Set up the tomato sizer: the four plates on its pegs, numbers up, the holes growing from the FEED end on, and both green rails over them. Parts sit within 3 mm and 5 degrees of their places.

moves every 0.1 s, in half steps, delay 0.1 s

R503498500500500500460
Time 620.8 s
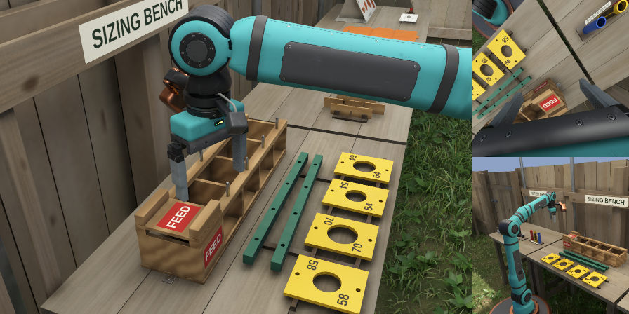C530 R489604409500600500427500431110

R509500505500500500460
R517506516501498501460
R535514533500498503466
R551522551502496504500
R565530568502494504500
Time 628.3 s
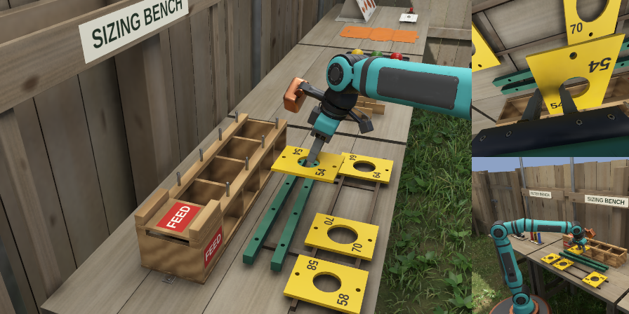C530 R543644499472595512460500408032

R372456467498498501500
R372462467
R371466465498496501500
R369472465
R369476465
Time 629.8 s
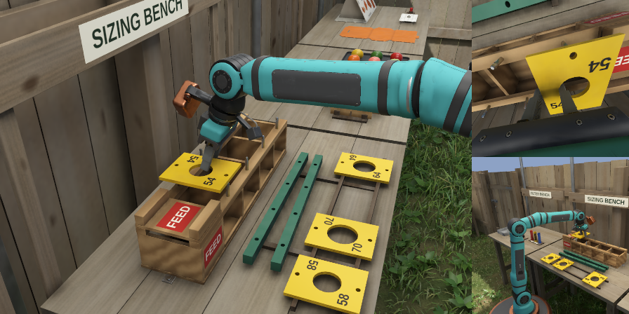C530 R483640483472595511462499408032

hold
hold
hold
R504498499
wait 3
R503500500500498500500
R504506499
R504512499
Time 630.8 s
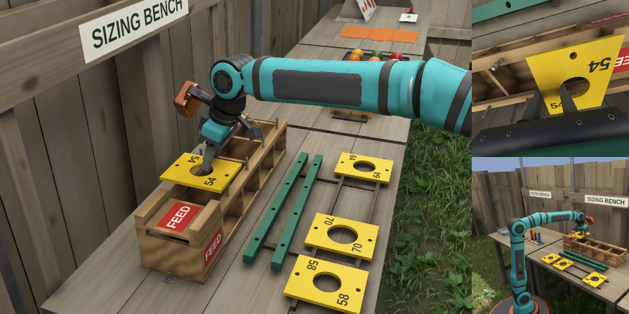C530 R483640483472595511462499407032

R503518498
R502522499
R502526499
R502528499
R502530499
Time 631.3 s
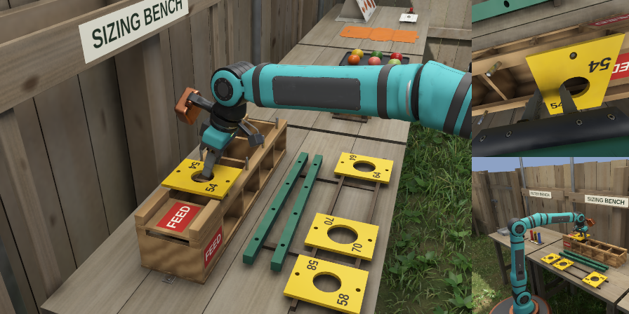C530 R483644484472595511463500407032

R502528499
R502524499
R502516499
R502508499
R502504499
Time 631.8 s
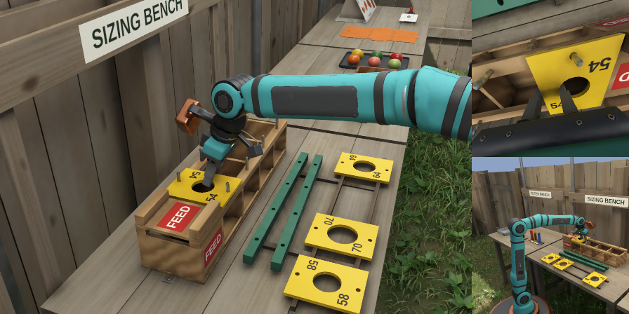C530 R483651483472595511463500407032

hold
hold
hold
R502498499500500500517
hold
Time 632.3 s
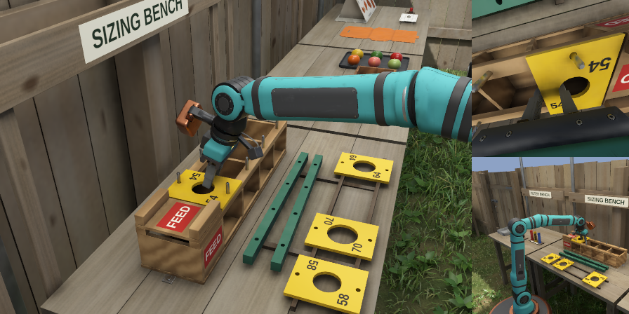C530 R483651483471595511463500407032

hold
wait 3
R503482500
R504464499
R510440493
R521426485500500500503
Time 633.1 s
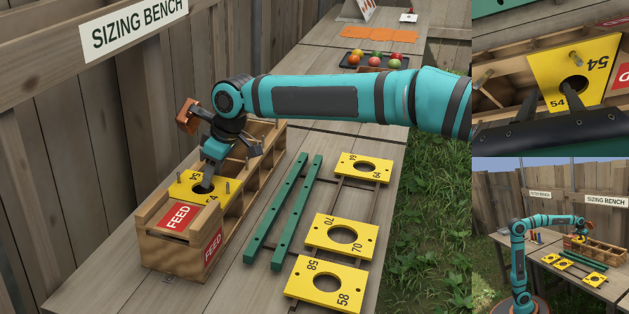C530 R483649484471595511463500407049

R538426470
R557438456
R577458440
R594476428
R603496421
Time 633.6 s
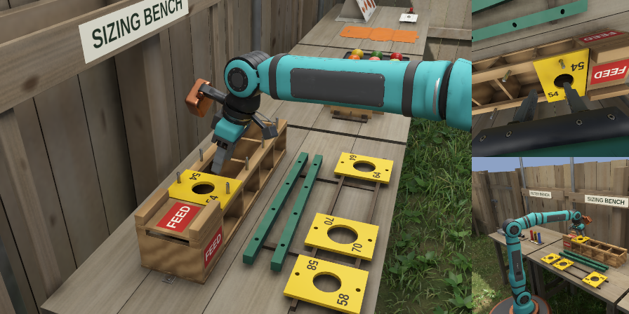C530 R492636477471595511463500407052

R608510417
R606524418
R605532419
R603540421
R601546422
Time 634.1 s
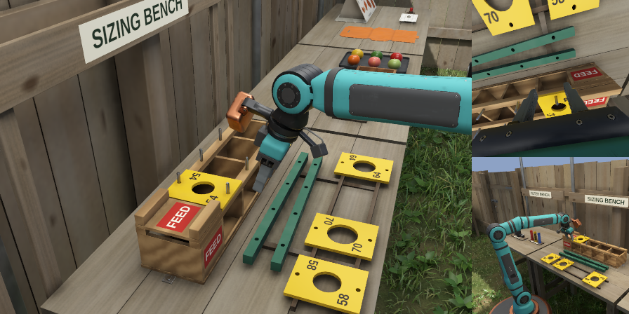C530 R515638459471595511463500407052

R599552421
R595556424
R592562429
R585566434500502500500
R572566446
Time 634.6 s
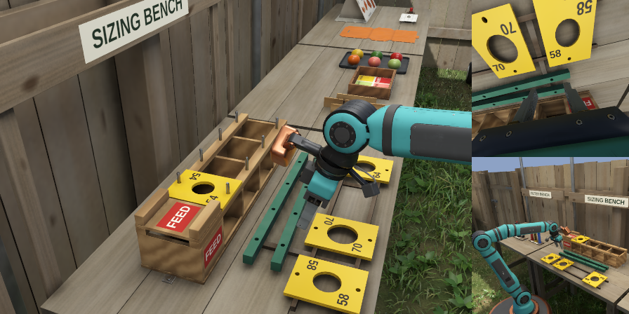C530 R536650442471595511463500407052

R554560458
R533550473
R518538484
R507522492
hold
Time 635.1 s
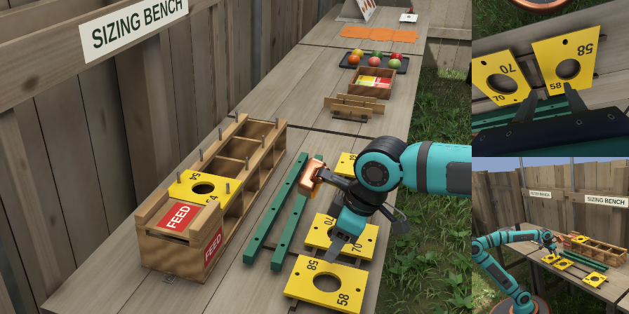C530 R547663433471595512462500408052

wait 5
R500500500
hold
hold
R499498498
hold
hold
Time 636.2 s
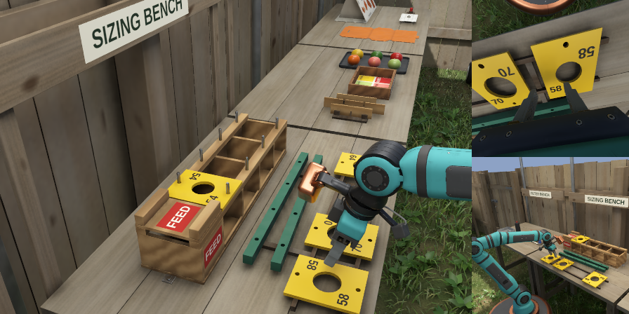C530 R547665433471595512462500408052

R502514499
R502532499
R502546499
R502548499
R500540500
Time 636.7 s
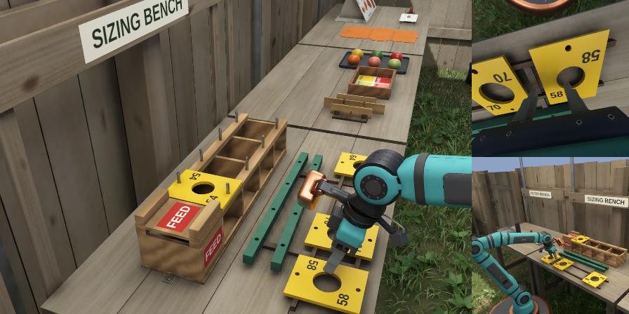C530 R547670433471595512462500408052

R502532499
R500518500
hold
R500502500
R502500499500500500460
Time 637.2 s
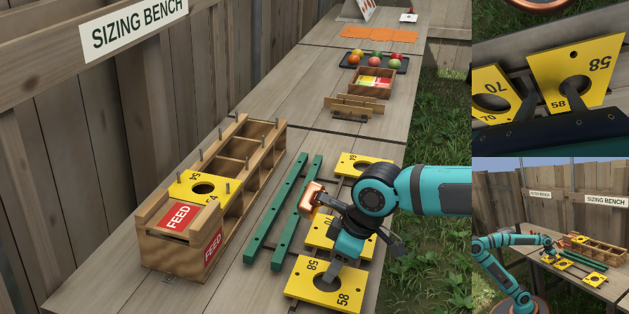C530 R547676433471595512462500408052

R502500499500500500460
R502498499500500500460
R500498500500500500470
hold
hold
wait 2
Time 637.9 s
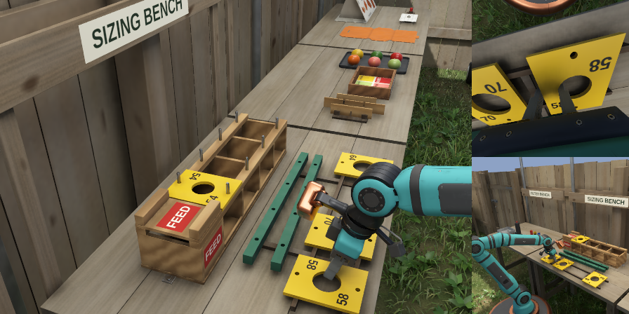C530 R547676433471595511462500408029

R502484499
R500468500
R496442505
R489424515
R476408535
R462404553
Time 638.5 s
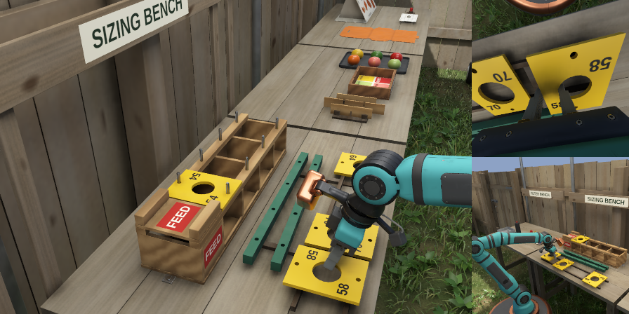C530 R547668434471595512462500408029

R450410571
R443418584
R438428592
R435436597
R431444599
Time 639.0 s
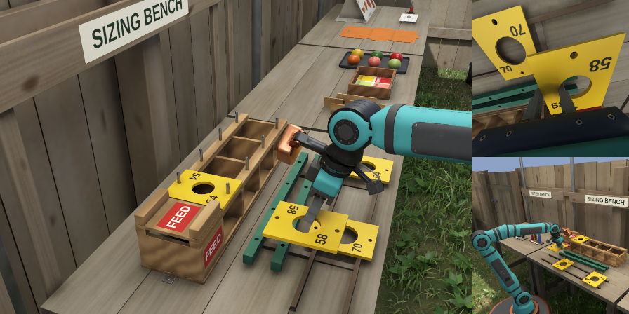C530 R536649450472595511462499407029

R431450602
R429456603
R430462605
R429466606
R429472606
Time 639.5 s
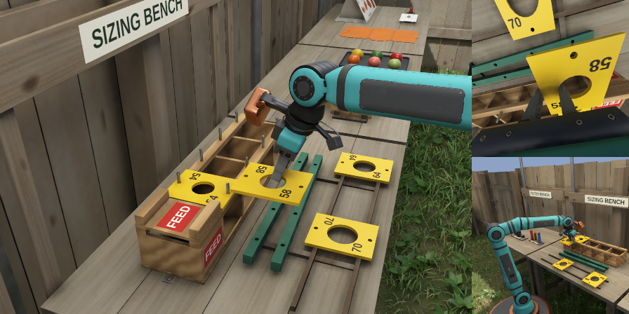C530 R520638473472595511462499408029

R429476606
R427482607
R429490606
R432500601
R442512587
